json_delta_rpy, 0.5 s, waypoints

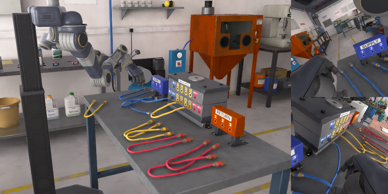R 506 34 979, 26 5 -96, 21 -98 0, 16, tips 15 26 125, 15 69 126, 7 44 74, -10 40 66, -21 39 59. L 428 262 1019, 38 -20 -91, -92 -16 -35, 19, tips 15 -23 124, 15 -71 125, 6 -44 74, -10 -40 66, -22 -39 60. Base. Camera -155 -1529 1445, 39 87 -31, 91 -40 0

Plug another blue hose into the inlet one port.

{"right": {"position": {"x": 7.9, "y": 1.1, "z": -3.6}, "rotation": {"roll": 0.1, "pitch": 0.6, "yaw": 0.0}, "thumb": {"thumb_x": 0.2, "thumb_y": 0.1, "thumb_z": -0.8}, "index": {"index_x": -0.3, "index_y": 0.4, "index_z": 0.0}, "middle": {"middle_x": -0.3, "middle_y": -0.6, "middle_z": -0.2}, "ring": {"ring_x": -0.1, "ring_y": -0.1, "ring_z": 0.0}, "little": {"little_x": -0.5, "little_y": 0.1, "little_z": -0.5}}, "left": {"position": {"x": 8.0, "y": 1.2, "z": -3.8}, "rotation": {"roll": -0.1, "pitch": 0.3, "yaw": 0.0}, "grip": 0.21, "thumb": {"thumb_x": 0.0, "thumb_y": -0.4, "thumb_z": -0.1}, "index": {"index_x": -0.2, "index_y": 0.1, "index_z": -0.1}, "middle": {"middle_x": -0.8, "middle_y": -0.1, "middle_z": 0.3}, "ring": {"ring_x": 0.0, "ring_y": -0.1, "ring_z": 0.0}, "little": {"little_x": 0.6, "little_y": -0.8, "little_z": -0.7}}, "base": {"forward": 73.5, "left": 13.1, "turn_left": 0.1}}
